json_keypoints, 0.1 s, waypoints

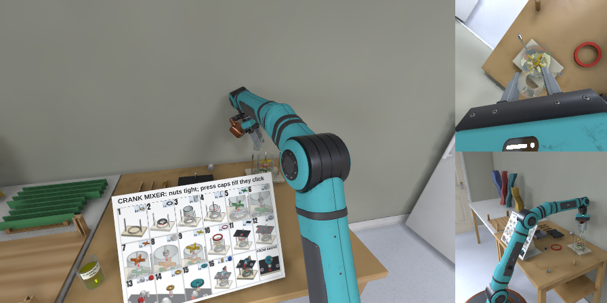R 818 163 979, -20 -44 -88, -91 42 -1, 43. Base. Camera -66 252 1393, 88 6 -47, 7 -100 -1
{"arm": {"points": [841.5, 215.6, 1084.0, 846.4, 149.6, 979.0, 789.2, 176.0, 978.7]}, "base": [0.0, 0.0, 0.000]}

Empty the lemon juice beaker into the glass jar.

{"arm": {"points": [814.1, 250.1, 1114.3, 814.3, 187.5, 1008.5, 765.9, 209.7, 1008.6]}, "base": [0.1, -0.5, 0.000]}
